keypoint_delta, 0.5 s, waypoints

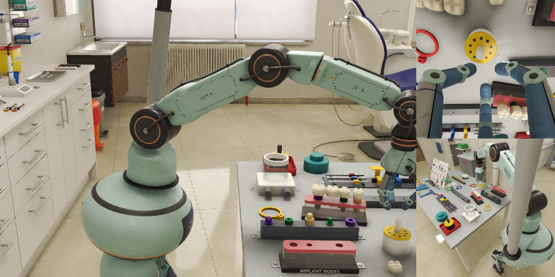R 475 550 1131, -2 100 0, -86 -2 52, 32, tips 0 -24 146, 21 12 146, -20 12 146. Base. Camera 1540, 0 32 95, 100 0 0

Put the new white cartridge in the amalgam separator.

R505507484506499496500499503t500500500i500500500m500500500 B500500500
